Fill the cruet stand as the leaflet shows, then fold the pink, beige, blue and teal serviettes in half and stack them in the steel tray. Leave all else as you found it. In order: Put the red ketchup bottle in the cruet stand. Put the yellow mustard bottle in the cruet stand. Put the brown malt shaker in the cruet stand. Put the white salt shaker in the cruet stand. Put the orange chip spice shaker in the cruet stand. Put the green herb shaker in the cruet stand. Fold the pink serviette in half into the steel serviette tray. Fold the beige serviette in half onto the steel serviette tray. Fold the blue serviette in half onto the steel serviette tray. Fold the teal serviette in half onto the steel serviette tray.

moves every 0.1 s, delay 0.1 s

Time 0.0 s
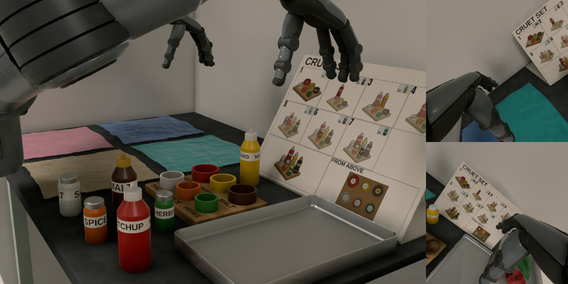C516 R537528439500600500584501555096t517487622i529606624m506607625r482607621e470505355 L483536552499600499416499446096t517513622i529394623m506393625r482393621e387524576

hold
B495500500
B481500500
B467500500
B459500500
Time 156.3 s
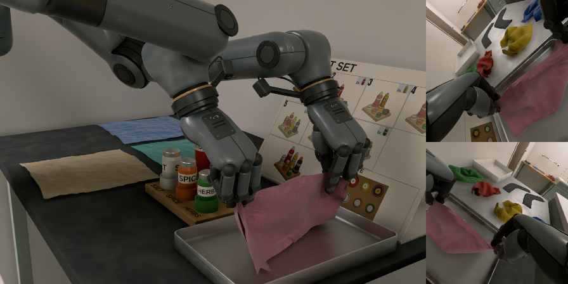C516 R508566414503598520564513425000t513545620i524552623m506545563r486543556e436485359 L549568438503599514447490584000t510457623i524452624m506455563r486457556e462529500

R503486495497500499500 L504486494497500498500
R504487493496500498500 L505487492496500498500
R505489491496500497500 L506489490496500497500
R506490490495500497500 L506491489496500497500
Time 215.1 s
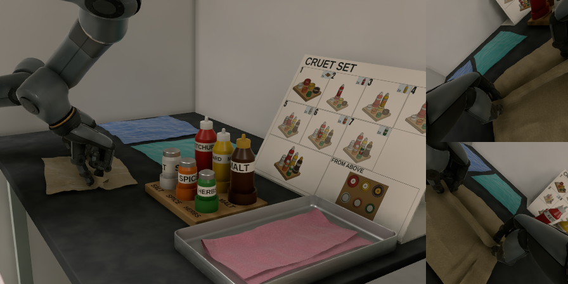C516 R435593497497600497580504560000t517540622i524553622m506545563r486543556e465493427 L418592540497600498412496452000t516460622i524446623m506456571r487460563e310553516

R499501499 Lt502488496i499512495m500500497
L500501500500500500500i499513495m500500497r500500497
Rt502512496 Lt502487496m500500497
R500500500 Li499513494m500500497r500499497
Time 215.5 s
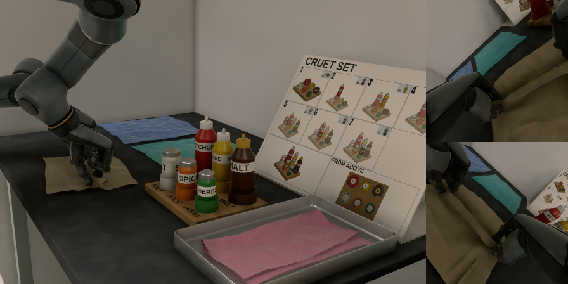C516 R435593497497600498580503560000t517540622i524553623m506545563r486543556e465493426 L418592540497600498412497452000t516460622i524446624m506456567r487460559e310553516

Li499514494m500500497
Lt503486495m500499498
Lm500499498r500499499
Ri499487495 L500500501
R500499500 L500499501r500499499
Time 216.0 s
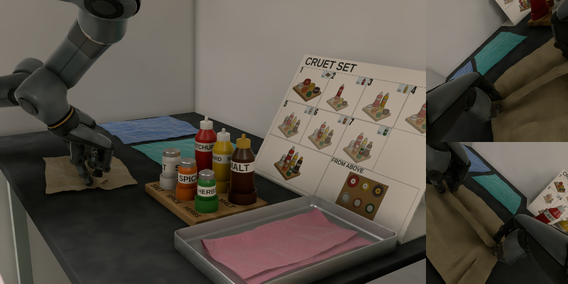C516 R434593497497600498580504560000t517540622i524553623m506545563r486543556e465493426 L418592540497600498412497452000t516460622i524446624m506455563r487458557e310553516

R500497500500500499500t502513495 L500498501
R500495500t502514495i499487494 L500495500
R500494500 L500493500
R500492500 L500491500500500499500
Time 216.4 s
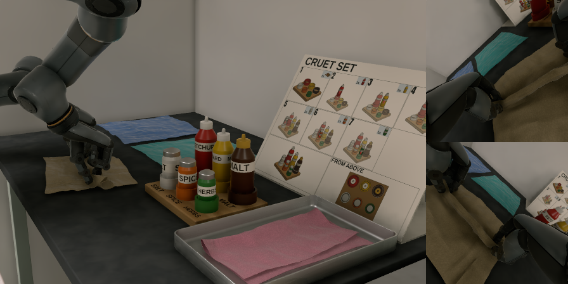C516 R435591497498600498580503560000t516540622i524552623m506545563r486543556e465492426 L418590540497600498412497452000t516460622i524446624m506455563r486457556e310554516

R500490500500500499500 L500490500e499499504
R499488500 L500489500501500499500
R499486500 L500487501
R500485500501502499500 L500485501500502499500
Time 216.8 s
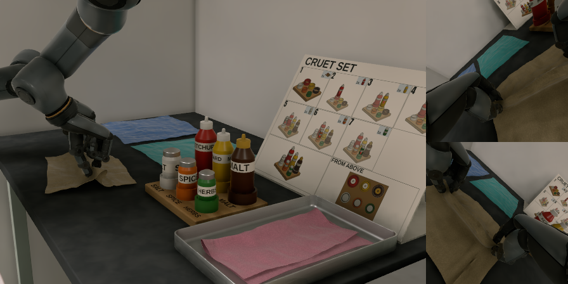C516 R434586497499600498580502560000t516540622i524552623m506545563r486543556e466489426 L418585541499600499412499452000t516459622i524446624m506455563r486457556e310553517

R500484500501504498500 L501483501501504498500
R500482500501505497500 L502481501501505498500
R500480500501505497500 L502480501501505498500
R500478500501506497500 L502478502501505497500
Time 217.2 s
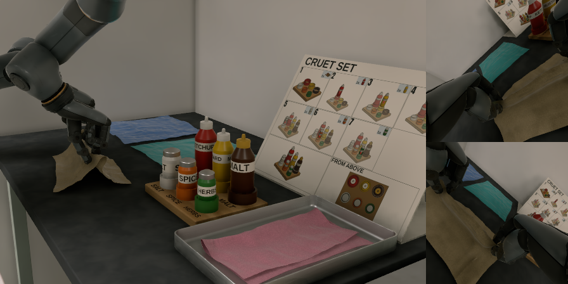C516 R435578497502600500584498554000t516540622i524552623m506545563r486543556e466486426 L419577541502600500409502458000t516459622i524446624m506455563r486457556e310553520

R500477501501506497500 L502477502501506497500
R500476501502507497500 L502476502502507497500
R500476501502507497500 L503476502502507497500
R501477501501507497500 L504476503501506497500
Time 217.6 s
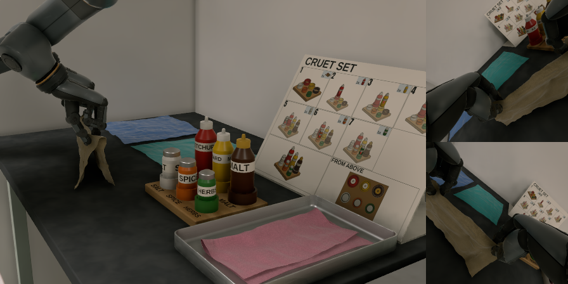C516 R435567497507600502589493545000t516540622i524552623m506545563r486543556e466482427 L420567542507600503406507468000t516459622i524446624m506455563r486457556e310552524

R502477503501506497500 L506477504501506497500
R503478504501505497500 L508478505501506497500
R504479505501505498500 L509479506500505498500
R505479506500505499500 L510480507500504498500
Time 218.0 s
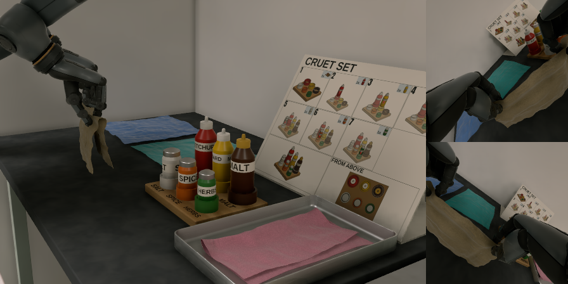C516 R436558499511599503592488537000t516540622i524552623m506545563r486543556e466478429 L423557544511599503404511476000t516459622i524446624m506455563r486457556e315552530

R506480507500504499500 L512480508500504498500
R507481507500504498500 L513481509500504499500
R507482507500504498500 L514481509500504499500t503486495
R507481508500504498500 L514481509501504498500
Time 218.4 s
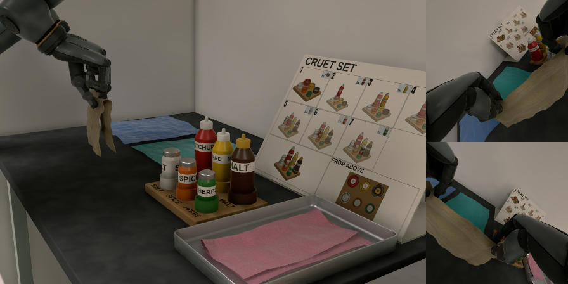C516 R439549502514599503594486531000t516540622i524552623m506545563r486543556e465474430 L429549547513599502403513482000t515459622i524446624m506455563r486457556e323551536

R507481509500504499500 L514482509501504498500
R507481508500504499500 L513482509500504499500i499515493
R507481508501504498500 L513481510500504499500
R507481508501504498500i499487494 L514481510500504498500
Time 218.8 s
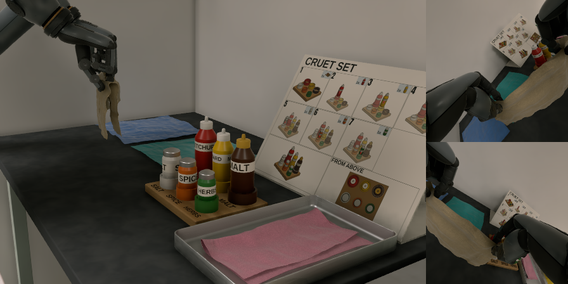C516 R443541506516599502595484525000t516540622i524552623m506545563r486543556e465471432 L435541551515599502402515488000t515459622i524446624m506455563r486457556e331549542

R507481508500504499500 L514482509500504498500
R507482507500504499500 L513483509500503498500
R507483507500504498500 L512483509500503498500
R506484507500503499500 L512484507501504499500
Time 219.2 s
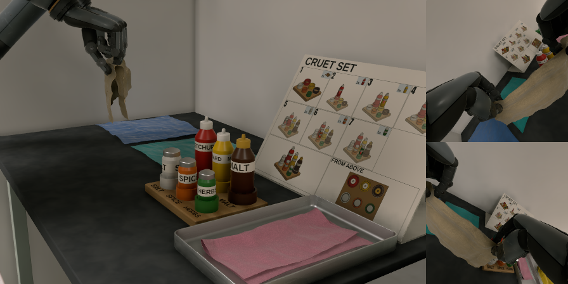C516 R446533509518598501596482520000t516540622i524552623m506545563r486543556e464467434 L441533555518598501402518494000t515459622i524446624m506455563r486457556e339546547

R505485506500503499500 L511485507501503499500
R505487505500503499500e496487505 L510487506500503499500
R504488505501502499500e495485505 L508488506500503499500
R503489505501502499500e497489503 L507489506500502499500
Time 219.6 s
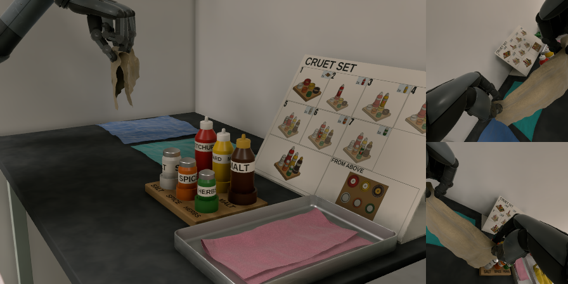C516 R448527512519598501597481516000t516540622i524552623m506545563r486543556e463462436 L446527558519598501402519499000t515459622i524446624m506455563r486457556e345542551

R504490504500502499500 L507490505500502499500
R503492503500502499500t503514495 L506492504
R503493502e496491503 L505493503500501499500
R502494502500501500500e496488502 L504495503500501499500
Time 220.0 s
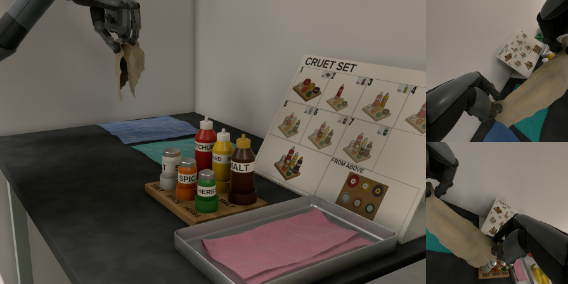C516 R450523513521598501597479513000t516541622i524552623m506545563r486543556e461459437 L449523560521598500402521501000t515459622i524446624m506455563r486457556e348540553

R502495502500501500500e496490502 L503495502
R501496501500501500500i499486494 L502496501
L501498501500501500500
hold
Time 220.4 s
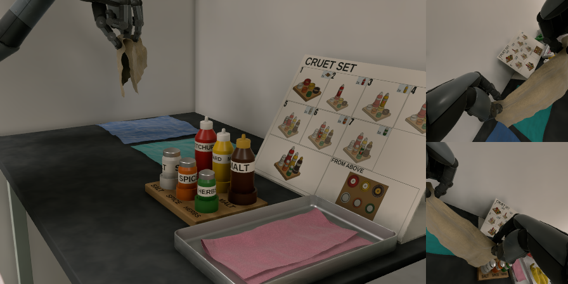C516 R450522514521598500597479512000t516540622i524552623m506545563r486543556e460456437 L449522560521598500402521502000t515459622i524446624m506455563r486457556e350539553

R500500500
Rt503515494 L500500500
hold
hold
hold
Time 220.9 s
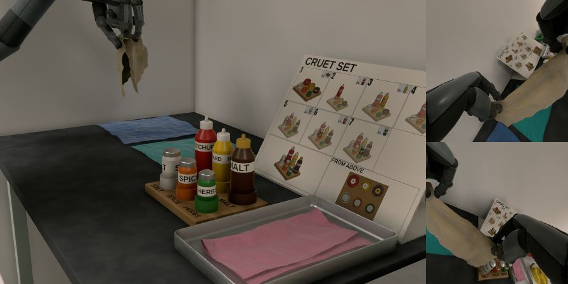C516 R450522514521598500597479512000t516540622i524552624m506545563r486543556e460456437 L449522560521598500402521502000t515459622i524446624m506455563r486457556e350539553

hold
hold
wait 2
B501500496
B503500487
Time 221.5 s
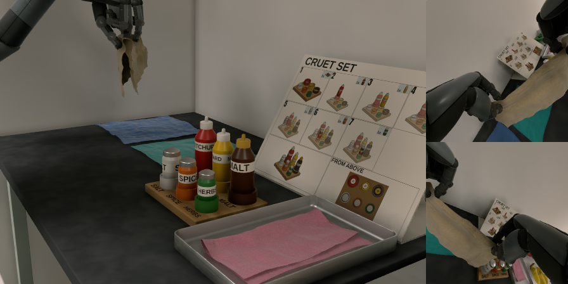C516 R450522514521598500597479511000t516540622i524552624m506545563r486543556e461456437 L450522560521598500402521503000t515459622i524446624m506455563r486457556e350539553

B505500475
R502500499 L502500499 B507500464
B509500454
B510499445
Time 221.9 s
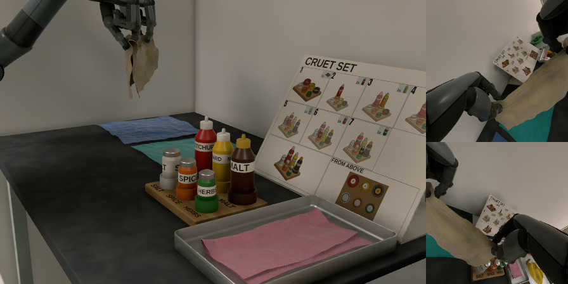C516 R458522505521598498598479502000t516540622i524552624m506545563r486543556e461456428 L462522551521598498403521512000t515459622i524446624m506455563r486457556e362539554

R501500498 L501500499 B512499438
B513499432
B515499427
L501500499 B515499422
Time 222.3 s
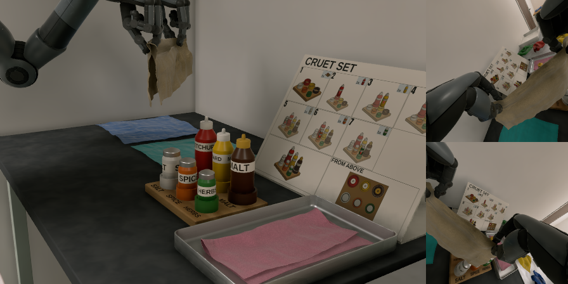C516 R473522481520598494596479480000t516540622i524552624m506545563r486543556e459456407 L487522525520598493408521534000t515459622i524446624m506455563r486457556e387539551

R500500499 B516499420
B516499419
B516499420
B515499422
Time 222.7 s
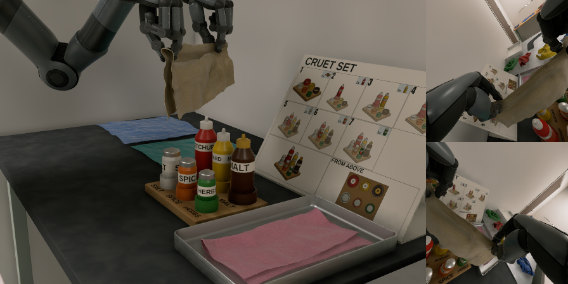C516 R483522452517598489588480458000t516540622i524552624m506545563r486543556e451456385 L507522492517598489419521555000t515459622i524446624m506455563r486457556e416539541

B515499426
B514499431
B512499438
B510499446
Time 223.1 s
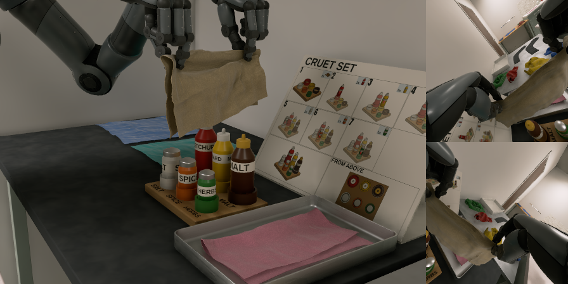C516 R485522427515598486578480441000t516540622i524552624m506545563r486543556e440456367 L517522461515598486431521570000t515459622i524446624m506455563r486457556e438539527

L499499502 B509499455
R499499502 B508499465
B505499476
L500500502 B503499487
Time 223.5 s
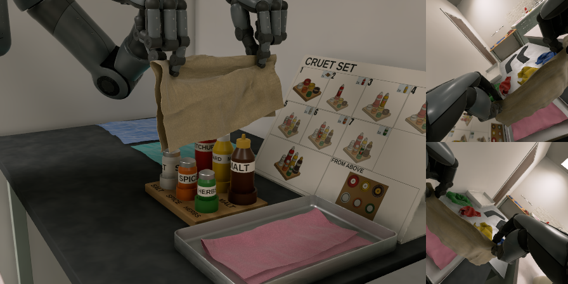C516 R484522416514598485572480434000t516541622i524552624m506545563r486543556e432456359 L519522447513598484438521576000t515459622i524446624m506455563r486457556e449539518

L499500503
R499499502
hold
hold
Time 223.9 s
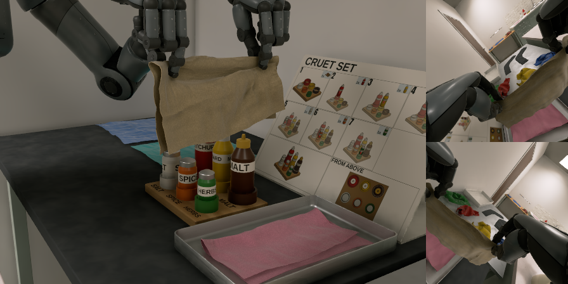C516 R484522416513598484572479433000t516541622i524552624m506545563r486543556e432456358 L519522446513598484439521576000t515459622i524446624m506455563r486457556e449539518

hold
hold
hold
R499500500
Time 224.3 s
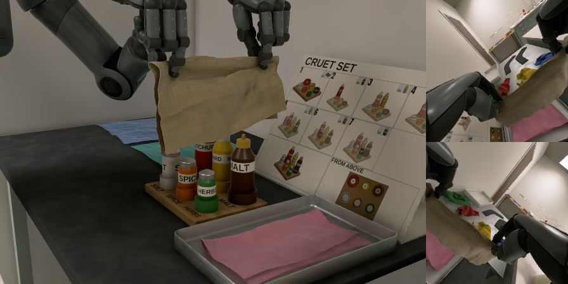C516 R484522416513598484572480433000t516541622i524552624m506545563r486543556e432456358 L519522446513598484439521576000t515459622i524446624m506455563r486457556e449539518

hold
hold
hold
hold
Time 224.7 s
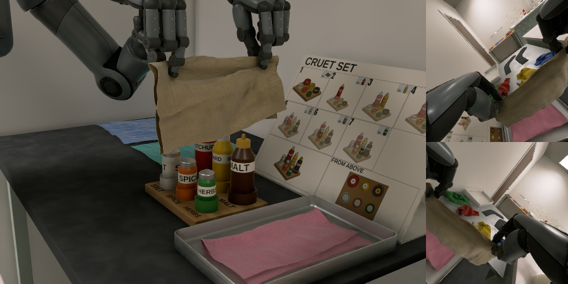C516 R484522416513598484572479433000t516541622i524552624m506545563r486543556e432456358 L519522446513598484439521576000t515459622i524446624m506455563r486457556e449539518

hold
hold
hold
Le499503494
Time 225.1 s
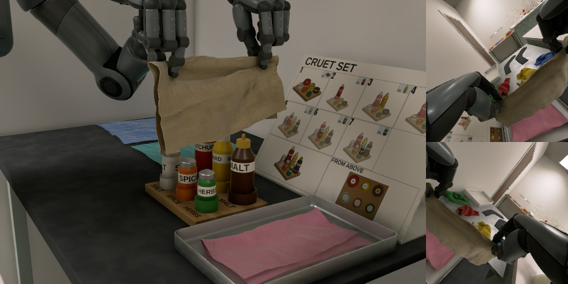C516 R484522416513598484572479433000t516541622i524552624m506545563r486543556e432456358 L519522446513598484439521576000t515459622i524446624m506455563r486457556e449539518

Le496506486
Le495507481
R501500499 L501500499e496505484
R502501499 L502502498e500501495
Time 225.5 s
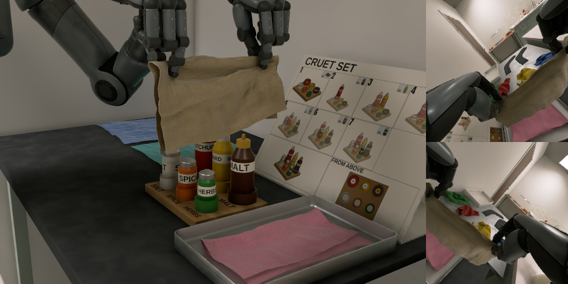C516 R484522415513598484572479433000t516541622i524552624m506545563r486543556e432456358 L519522446513598484439521576000t515459622i524446624m506455563r486457556e448542511

R505502498 L505503497e503498502
R507504496500501500500 L508504496500501500500
R509505494 L511505493
R512506493499501500500 L514507491500502499500
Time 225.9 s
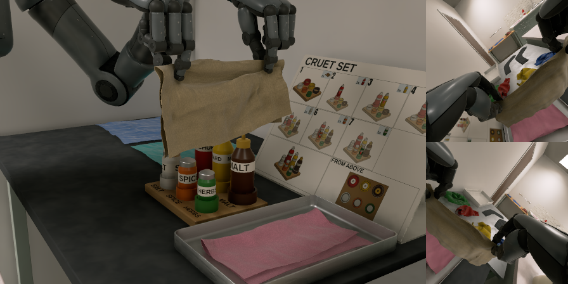C516 R488524414513598484571479432000t516541622i524552624m506545563r486543556e432457358 L523524443513598484440521577000t515459622i524446624m506455563r486457556e449541511

R515507491499502499500 L516509489
R517509491500502499500 L519510488500502499500
R519510490500502499500 L521511487499502500500
R520510488499502500500 L522512486499502500500
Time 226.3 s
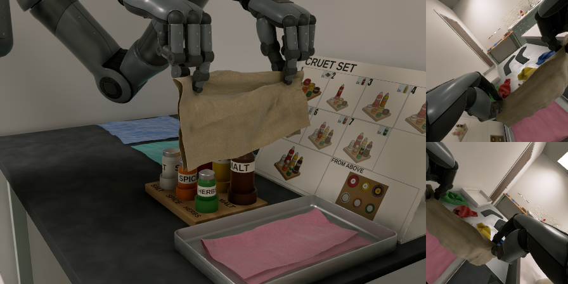C516 R496528409514598483568478430000t516541622i524552624m506545563r486543556e434460358 L532528438513598483442522579000t515459622i524446624m506455563r486457556e453538508

R521510488499502500500 L523513485499502499500
R522511487500503499500 L524513484500503499500
R522511487500503499500 L524513485500503499500
R522511488500502499500 L524512485499502499500
